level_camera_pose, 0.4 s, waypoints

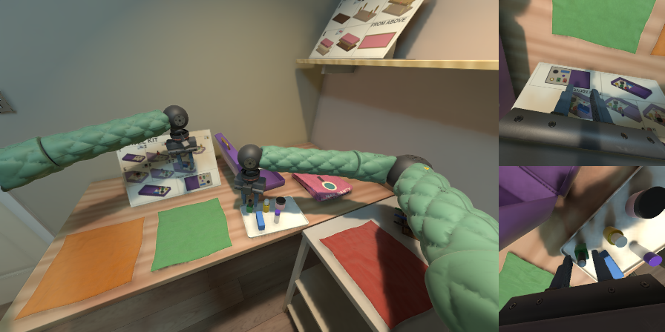R 4 487 485, 0 100 -1, 96 0 -30, 37. L -271 391 610, 0 100 0, -95 0 -32, 32. Base. Camera 542, 0 54 84, 100 0 0
R501622371500600499596500470037 L432598403500600500405500468032 B500500500

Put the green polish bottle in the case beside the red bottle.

R501627371500600499596500470037
